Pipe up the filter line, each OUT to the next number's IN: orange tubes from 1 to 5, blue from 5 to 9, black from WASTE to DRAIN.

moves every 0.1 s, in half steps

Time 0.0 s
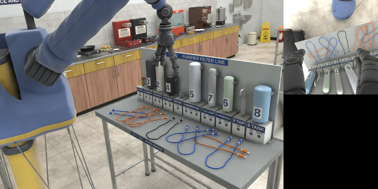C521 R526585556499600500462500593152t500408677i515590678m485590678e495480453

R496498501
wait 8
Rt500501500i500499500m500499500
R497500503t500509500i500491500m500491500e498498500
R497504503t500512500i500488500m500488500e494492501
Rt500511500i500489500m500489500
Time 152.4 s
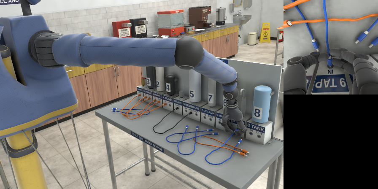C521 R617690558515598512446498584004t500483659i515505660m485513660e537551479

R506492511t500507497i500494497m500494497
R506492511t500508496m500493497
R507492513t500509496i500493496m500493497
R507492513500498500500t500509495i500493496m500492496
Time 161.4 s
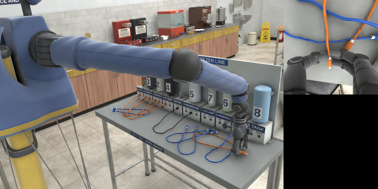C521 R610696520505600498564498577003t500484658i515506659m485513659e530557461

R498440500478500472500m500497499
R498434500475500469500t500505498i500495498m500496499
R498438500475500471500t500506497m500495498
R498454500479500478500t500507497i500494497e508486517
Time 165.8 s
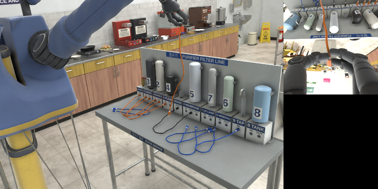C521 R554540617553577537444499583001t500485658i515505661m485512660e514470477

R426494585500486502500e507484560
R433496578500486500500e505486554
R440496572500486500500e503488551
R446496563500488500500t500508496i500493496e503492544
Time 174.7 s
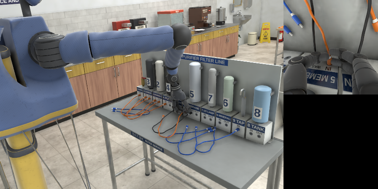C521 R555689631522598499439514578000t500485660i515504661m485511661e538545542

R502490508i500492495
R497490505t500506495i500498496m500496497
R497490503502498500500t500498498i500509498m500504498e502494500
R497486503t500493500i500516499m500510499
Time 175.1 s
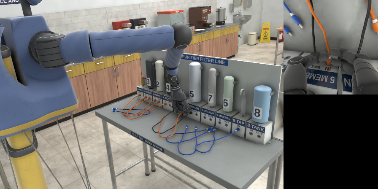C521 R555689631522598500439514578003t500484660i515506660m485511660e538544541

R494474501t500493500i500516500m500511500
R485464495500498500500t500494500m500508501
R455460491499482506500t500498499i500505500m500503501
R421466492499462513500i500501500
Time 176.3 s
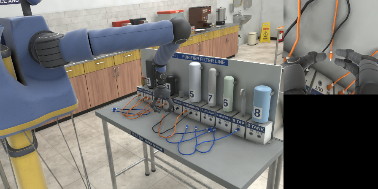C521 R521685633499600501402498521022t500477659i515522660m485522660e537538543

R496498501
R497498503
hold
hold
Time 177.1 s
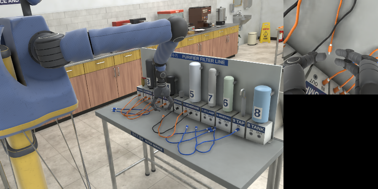C521 R521685642498600500400498507022t500477659i515522660m485522660e535537551

R501530545500480500500
R500546518500492500500
R501546504
R498538500
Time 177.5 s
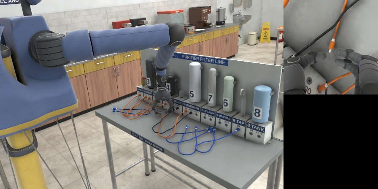C521 R522695646498600500400498500022t500477659i515522660m485522660e533544559

R496524499
R496514499
R497506497500502498500
R496500491500504498500
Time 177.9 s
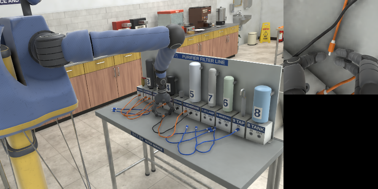C521 R522699646499600500400499501022t500477658i515522660m485521660e533547560

R494498483500508500500
R495498475500514500500
R493498467500518500500e508504472
R492498461500520500500e511504465
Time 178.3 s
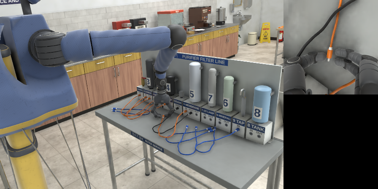C521 R521698641499600500400499510022t500477658i515522660m485521660e534547555

R492502463502520500500e511510465
R493506469500516502500
R496502482500510502500t500500501
hold
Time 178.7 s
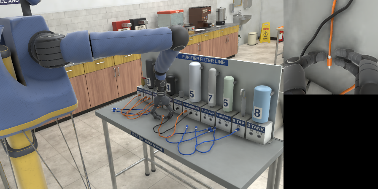C521 R520699635499600501402499521021t500478658i515521660m485521660e536548549

hold
hold
R497502497500498500500t500504500i500496500m500495500
R499502494
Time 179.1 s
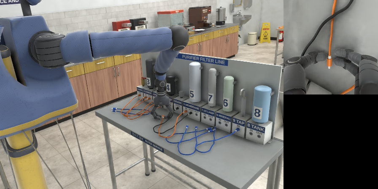C521 R520699635499600500402499520017t500480658i515519660m485519660e536548549

Ri500496500m500495500
Rt500503501i500496501m500495501
Ri500496501
Rt500503501i500496501m500495501
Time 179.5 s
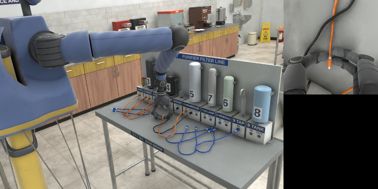C521 R520699635499600501402499520009t500483658i515515660m485514660e536547549

Rt500498500i500495500m500501500
Ri500495500m500501500
Ri500495500
R498502498i500495500
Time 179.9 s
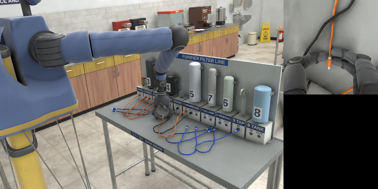C521 R520699635499600501402499520007t500482658i515509659m485514660e536548549

Ri500496501
Ri500496501
Ri500496501
Rt500502500i500499500m500499500
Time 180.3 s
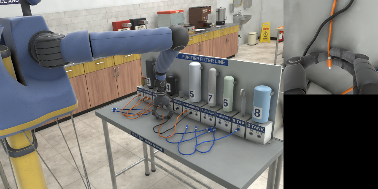C521 R520699635499600500402499520006t500481658i515506660m485514660e536548549

Rt500506498i500498498m500496498
Rt500509496i500495497m500493497
R498498498t500509496i500494497m500493497
R498492498500502500500
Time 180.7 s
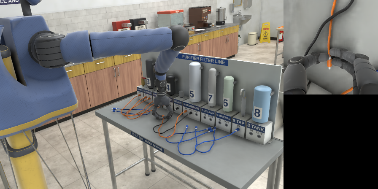C521 R520699634499600500402499520002t500485658i515506659m485512659e536548549

R498484500506502499500i500494497m500494497
R496474501514500497500t500508496m500493497
R496458501525500495500t500505498i500495498m500495498
R499442504534504495500i500496499m500496499
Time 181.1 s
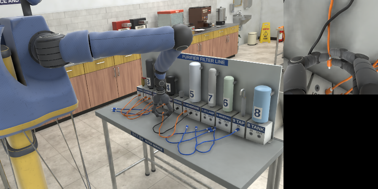C521 R520692635502599514402499521001t500485658i515506660m485512659e539545539

R499430515540520496500i500495498m500495498e515492390
R496428529540538497500t500507497i500494497m500494498
R495450544528556504500t500508496i500493496m500493497
R498478556511568514500t500509495e499524525
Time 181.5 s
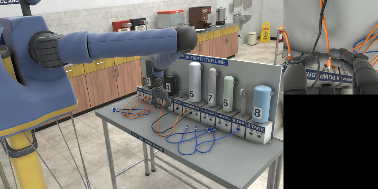C521 R520680643510593534415490551001t500485658i515505660m485512660e541545523

R501504563501564522500i500493496e494526559
R511518561493554526500i500493496
R518530545489532525500m500493496
R521532532488514521500
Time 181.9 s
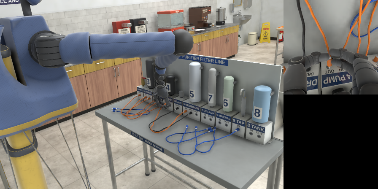C521 R523685654503597525439481577000t500485658i515504660m485512660e539551536

R519524521491504514500t500507496i500494497m500494497
R511514512493498508500t500507497i500495498
R501506506t500504498i500497499m500496499
R498500502500500500500
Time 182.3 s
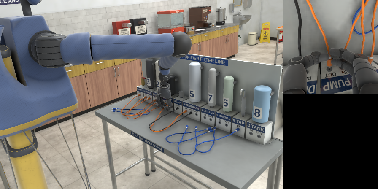C521 R526689656497598521440481578001t500485659i515505660m485512660e538554542

hold
Ri500496498
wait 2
R500496502
R503496503
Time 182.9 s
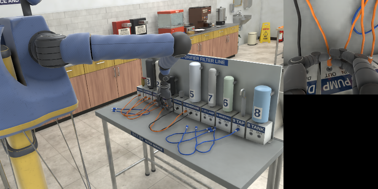C521 R526689657497598522441481578001t500485659i515505660m485512660e538554542

R503496503
hold
hold
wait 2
R498496500500502498500
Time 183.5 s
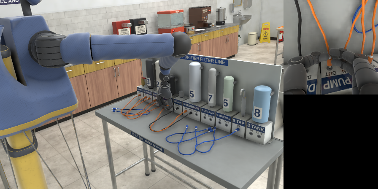C521 R526689657497598522441481578001t500485659i515505660m485512660e538554542

R498498502501502496500
R499500504503502497500
R501502504
R503500503
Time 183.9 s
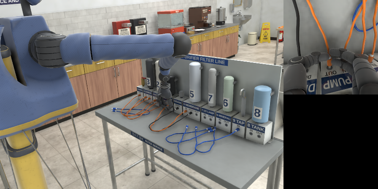C521 R527689658499597523441481579001t500485659i515505660m485512660e538555542

R505498505
R506496507500500498500
R506494507
R506492509t500506497m500495498
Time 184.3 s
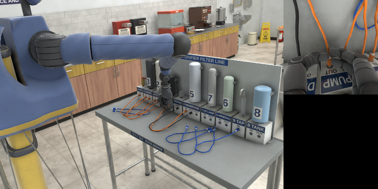C521 R528689659499597523441481579001t500485659i515504660m485512660e537555543

R504492509t500507496i500495497e497494515
R506492511t500508496i500494497m500494497e497494515
R509492512t500509495m500493496
R509492512t500510495i500493496
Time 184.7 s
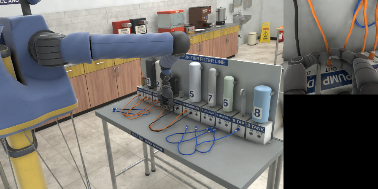C521 R530689660499597523441481579000t500485659i515504660m485511660e537554545

R509492512t500510494m500492496
R509492512
hold
hold
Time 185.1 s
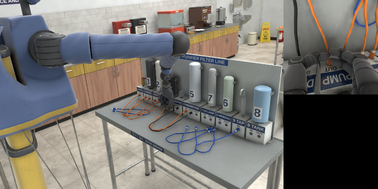C521 R530689660499597523441481579000t500485659i515504660m485511660e537554545

R504492507t500509495i500495497m500494497
R498492502t500502497i500504498m500500498
Rt500495499i500514500m500508500
R497490503t500493500i500517500m500510500
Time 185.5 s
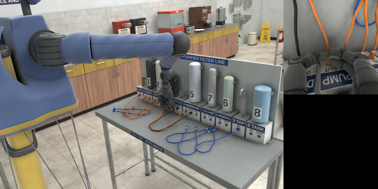C521 R530689660499597523441481579005t500483659i515508659m485513659e537554545

R494476499t500493500i500515501m500510501
R492464490t500494500i500508500m500505500
R502458463498494498500t500498500i500503500
R516462433496490499500e511468448
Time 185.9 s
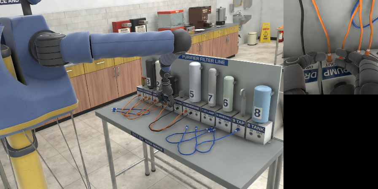C521 R530682657500597523440482578023t500476659i515522660m485522660e538550540

R547476412493484497500t500501500i500499500e511470436
R571490403493480497500t500501500e510476432
R583496402493480495500e507476435
R583500402491480496500e504482444
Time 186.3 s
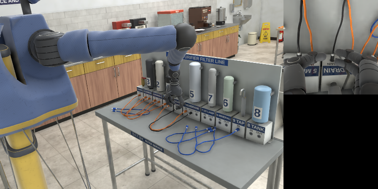C521 R542679639499598519431486571022t500477659i515521660m485522660e540543525

R579500401491480496500e503486440
R579492399492480493500e501482438
R573496394492478493500e500484441
R574494396492480493500e498484445
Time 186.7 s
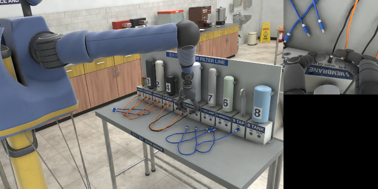C521 R563680613501599513419493557022t500477659i515521660m485522660e541539510

R574498396492480493500e497488449
R574498398492480493500e496508442
R573500402494482491500e494522436
R573502411494482493500e496512452
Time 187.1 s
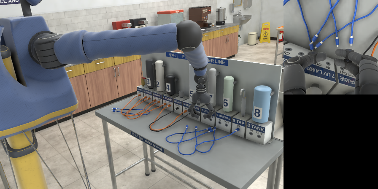C521 R580680591504599510411499545022t500477659i515521660m485522660e540539495

R565506433495486495500
R557512459497490495500
R538514476497492495500
R521510485
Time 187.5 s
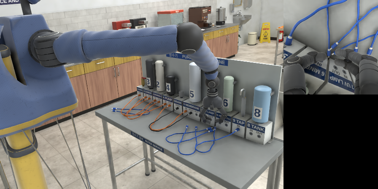C521 R592682580505600508407502537022t500477659i515521660m485522660e539540492

R507504494
R500498498500500498500
hold
hold
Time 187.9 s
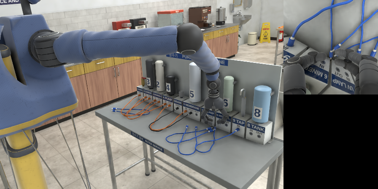C521 R594684578506600507407503535022t500477659i515521660m485522660e539540492

hold
hold
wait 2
R497496503
hold
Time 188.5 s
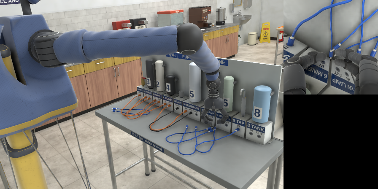C521 R594684579507600507407504535022t500477659i515521660m485522660e539540493

hold
hold
R493498495498486502500
R490502490497468507500e503518503
R484506485496450509500e503522505
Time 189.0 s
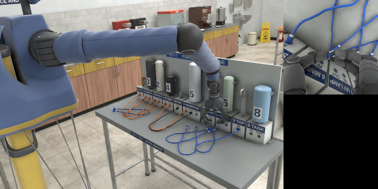C521 R593684578503600507403502524022t500477659i515521660m485522660e540541493

R479510480494434511500e505510522
R477510478492428512500
R477510480490428512500e506524538
R480518484490440508500e505542534
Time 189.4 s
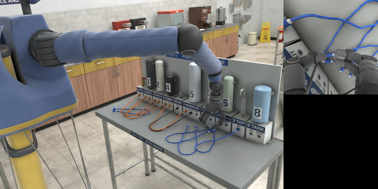C521 R589687573492600501404492472022t500477659i515521660m485522660e540543497

R484530485491454506500e507532541
R490534492495472503500e504526538
R494530499496490501500
R498522500
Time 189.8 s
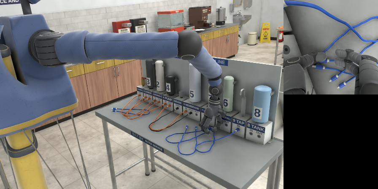C521 R587695571489599494414488451022t500477659i515521660m485522660e541548503

R498514498
R497506497
R498500490
R498500482
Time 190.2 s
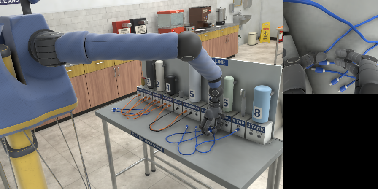C521 R587697570490599494414488451021t500477658i515521660m485522660e541549503

R501500475
R502498469
R502498463e497514476
R503500458e495526468
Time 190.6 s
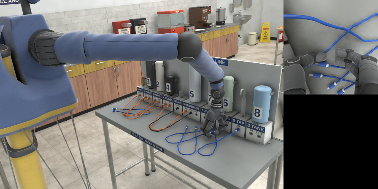C521 R588697564490599494414488451021t500477658i515521660m485522660e540549497

R503500458
R503498465
R500496473
R499484486500504500500t500499502
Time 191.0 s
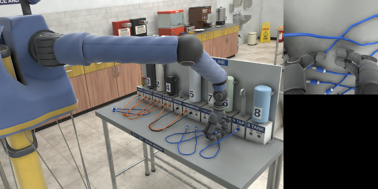C521 R589697557490599494414488451021t500478658i515521660m485522660e539551491

R500468498502510500500
R507458513505532497500
R512458526509558492500t500500499
R515468530510572490500t500501499
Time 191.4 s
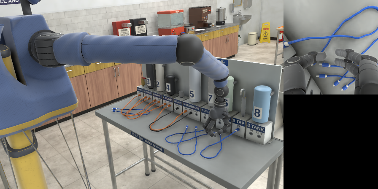C521 R591691558491600499406491468022t500476660i515521660m485522660e538549484

R517474531510576488500
R515480530508568488500e494510483
R511484524506554489500
R506486517504538491500
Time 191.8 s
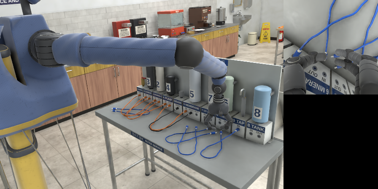C521 R595686565503600507403501524021t500477659i515521660m485522660e537551479

R502490510503524495500
R501494504502512498500
R498496502
hold
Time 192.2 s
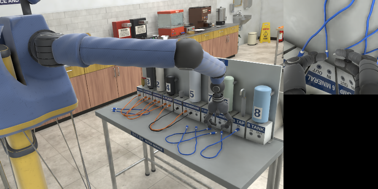C521 R596685567506600507407503536021t500477659i515521660m485522660e536552478

hold
hold
hold
R500496498498484500500
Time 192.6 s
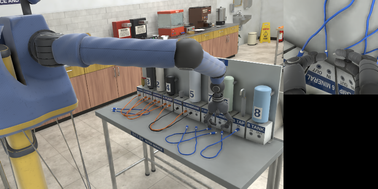C521 R596685567506600507406503534021t500477659i515521660m485522660e536552478

R503496493498466500500
R508500490496450501500
R512508487494440501500
R507526494496456501500
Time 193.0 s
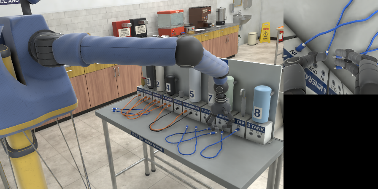C521 R598686565502600507400502500021t500477659i515521660m485522660e537551481

R501544496498482500500e507520531
R498546498500496500500
R498534500
R496522499
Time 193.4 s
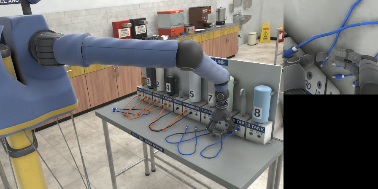C521 R599696564501600506400502492021t500477659i515521660m485522660e538554485

R496512501
R498504502500504500500
R499500504500510500500
R497496507500520500500
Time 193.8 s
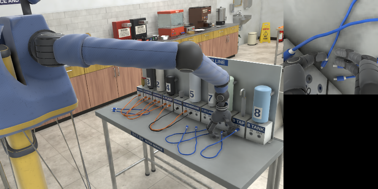C521 R599698565501600506400502497021t500477659i515521660m485522660e538556486

R497496507500528500500
R500496510500534500500
R503498512500538498500
R503500512500534498500
